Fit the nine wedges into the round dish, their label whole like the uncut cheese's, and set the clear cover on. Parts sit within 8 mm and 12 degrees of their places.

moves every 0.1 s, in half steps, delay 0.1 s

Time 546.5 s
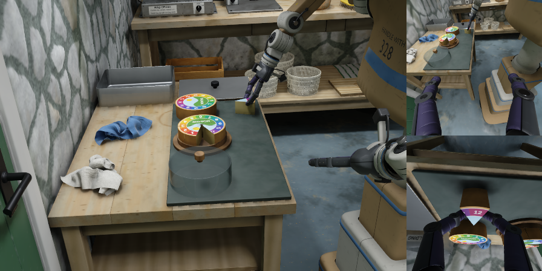C528 R535659614452588497505500400031t500476646i500523646e608557625 L568613432490551585599504509126t500575646i500426647e625583348

R502446499t500505499e533494501
R499416496500502500500e543492499
R493402487500508500500i500492498
R476424456500528500500t500506498i500491498
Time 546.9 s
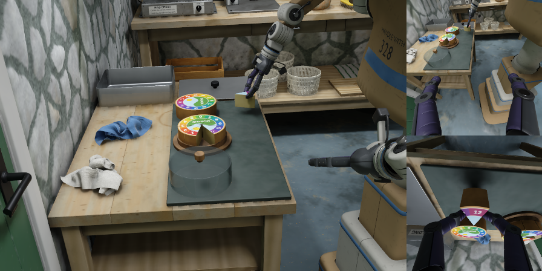C528 R535647614452588498504500400030t500477646i500523646e615555625 L568613432490551585599504509126t500575646i500426647e625583348

R454454419499550498500t500507498i500490497
R440480396499564498500t500508498i500489497
R435492392502566499500t500509497i500487496
R438496397501562502500
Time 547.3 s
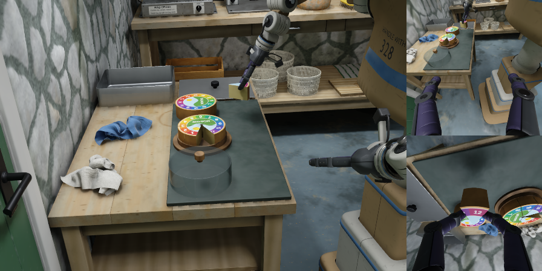C528 R526639598455588514470499405029t500477646i500523646e589559621 L568613432490551585599504509126t500575646i500426647e624583348

R446498404501558502500t500509497i500486496e305494396
R446496404500560500500e315452362 Le500500500
R438490407503564500500e337430331
R434492402504568499500e369444311
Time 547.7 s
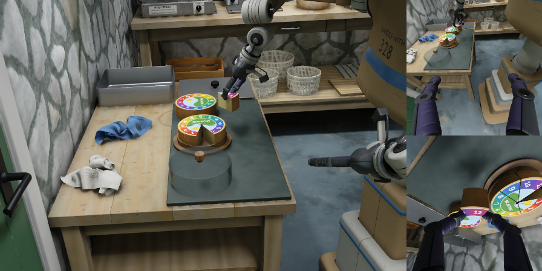C528 R516640581463588528439499421028t500478646i500522646e561557605 L568613432490551585599504509126t500575646i500426647e625583348

R435492396503568500500e404466305
R437494395501566502500e435482303
R445498406500560500500e465500318
R451502417498552501500e486520330
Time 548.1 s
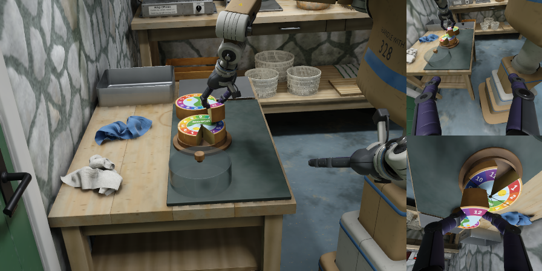C528 R501639559483587545407501463028t500478646i500522646e540549557 L568613431490551585599504509126t500575646i500426647e625583348

R464510440498536501500e499540368
R480512465500520503500e505542418
R493508487e505526462 Le494496502
hold
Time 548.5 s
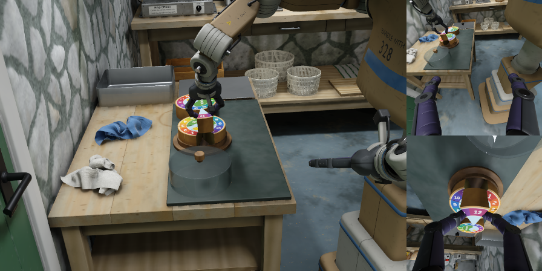C528 R495641548494587548401501486028t500478646i500522646e540555539 L568613431490551585599504509126t500575646i500426647e625583348

R502496503498500501500
hold
hold
hold
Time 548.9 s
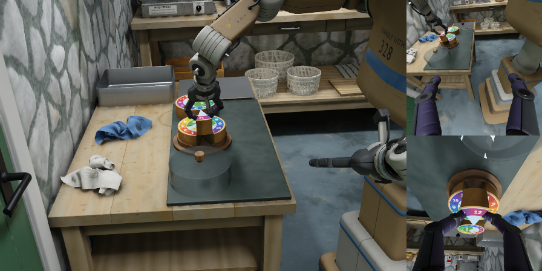C528 R495641548493588548401500486028t500478646i500522646e540555539 L568613431490551585599504509126t500575646i500426647e625582348

hold
R505496506
R506496508
hold
R505498504
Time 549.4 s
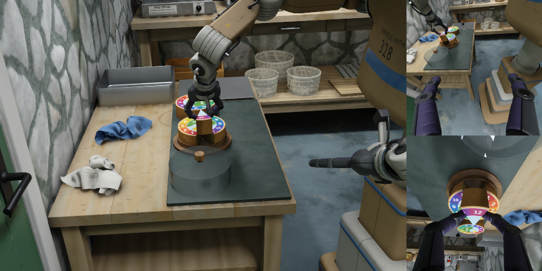C528 R495641549493588548401500486028t500478646i500522646e540555540 L568613431490551585599504509126t500575646i500426647e625582348

hold
hold
R505504506498500501500
R505514506497498502500
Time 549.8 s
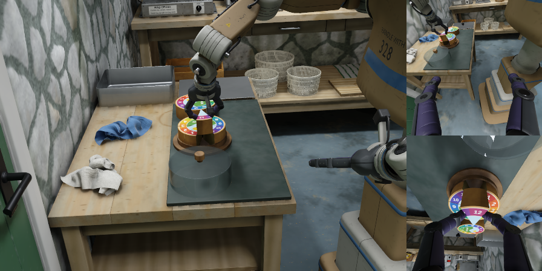C528 R495642549493588547401500486028t500478646i500522646e540555540 L568613431490551585599504509126t500575646i500426647e625582348

R505530506
R503540505
R505538506
R501526509
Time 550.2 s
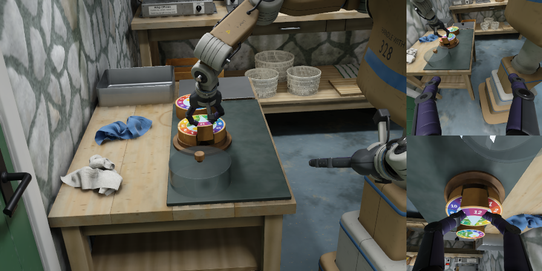C528 R495648550492588546401499485028t500478646i500522646e540558541 L568613431490551585599504509126t500575646i500426647e625582348

R501516509
R502512506
R505506504
hold
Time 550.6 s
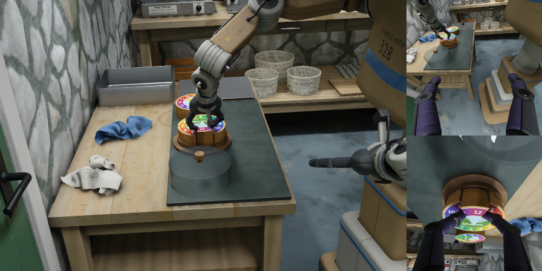C528 R495652551492588547401499485028t500478646i500522646e540562541 L568613431490551585599504509126t500575646i500426647e625582348

hold
R502498503
hold
hold
Rt500506498i500490497
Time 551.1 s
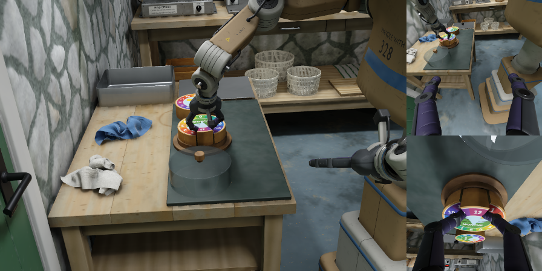C528 R495652551492588546401499485028t500477646i500522646e540562541 L568613431490551585599504509126t500575646i500426647e625582348

Rt500502499i500496499
Rt500499500i500501500
Rt500497500i500503500
Rt500496500i500504500
Rt500497500
hold
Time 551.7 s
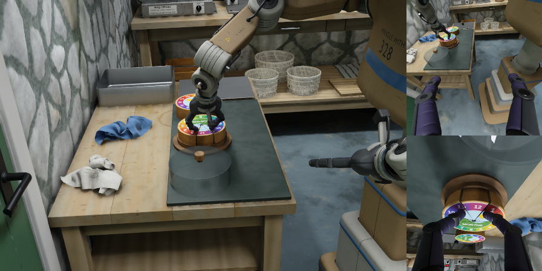C528 R495652551492588546401499485035t500474646i500525646e540562541 L568613431490551585599504509126t500575646i500426647e625582348

Rt500499500
Rt500499500
Ri500501500
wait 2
R504474502t500501500i500497500
R503450500497502500500t500505499i500492498
R501430484486506498500t500508498i500487497
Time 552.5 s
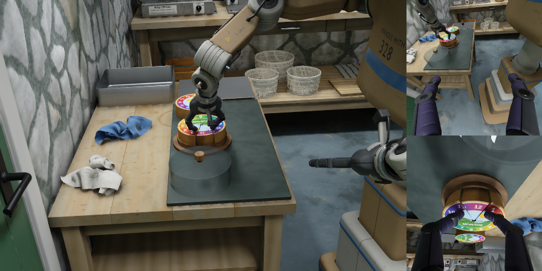C528 R495651551492588546401499485037t500473646i500526646e540561541 L568613431490551585599504509126t500575646i500426647e625582348

R501426467473512497500t500499501i500502501
R497448448458518496500
R497476434448524496500
R495494425442526498500e498498541
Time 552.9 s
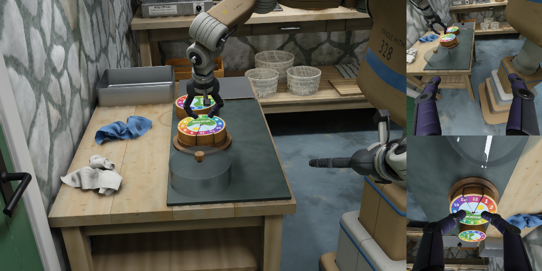C528 R494638542497596527400499494033t500474646i500524647e539551548 L568613431490551585599504509126t500575646i500426647e625582348

R497498424440528502500e502502560
R497500424437526505500
R498502425439526507500
R498504425440526509500
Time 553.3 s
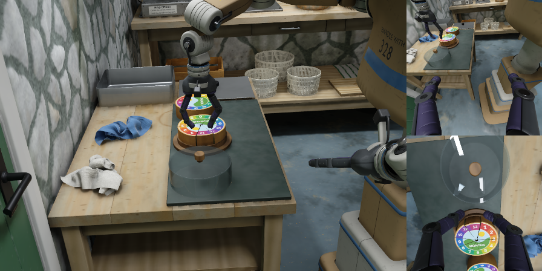C528 R493638524498599486401499513035t500474646i500526647e540553563 L568613431490551585599504509126t500575646i500426647e625582348

R498506428442526512500
R498510440452522512500
R501512457465516510500
R504510478480508507500
